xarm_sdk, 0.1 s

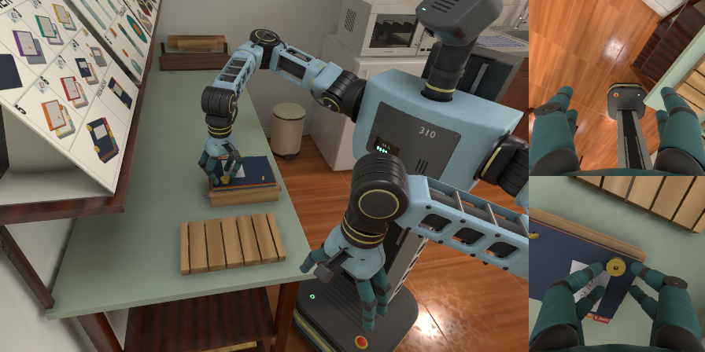R 412 -353 890, 0 0 -100, 99 -15 0, 35, tips 18 -26 131, 19 26 131, -19 25 131, -19 -25 131. L 500 114 982, 0 0 -100, 0 -100 0, 112, tips 19 66 131, 19 -66 131, -19 -66 131, -19 66 131. Base. Camera 816 231 1449, -55 -56 -62, -74 67 6
right.set_servo_cartesian([412.1, -352.8, 889.9, -179.9, 0.1, 81.3])
right.set_gripper_position(267)
right.move_thumb(18.4, -25.5, 130.9)
right.move_index(18.6, 25.8, 131.4)
right.move_middle(-18.6, 25.4, 131.0)
right.move_ring(-18.6, -25.3, 131.1)
left.set_servo_cartesian([500.4, 113.9, 981.6, -179.9, 0.1, 0.0])
left.set_gripper_position(850)
left.move_thumb(18.6, 66.1, 131.0)
left.move_index(18.6, -66.1, 131.0)
left.move_middle(-18.6, -66.1, 131.0)
left.move_ring(-18.6, 66.2, 131.0)
base.move(0.0, 0.0, 0.0)

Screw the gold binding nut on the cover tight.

right.set_servo_cartesian([418.2, -353.0, 888.0, -179.9, 0.0, 101.8])
right.set_gripper_position(264)
right.move_thumb(18.4, -25.1, 130.9)
right.move_index(18.6, 25.7, 131.5)
right.move_middle(-18.6, 25.0, 131.2)
right.move_ring(-18.6, -25.9, 130.8)
left.set_servo_cartesian([500.3, 113.7, 981.9, -180.0, 0.1, 0.0])
base.move(0.1, 0.0, 0.0)
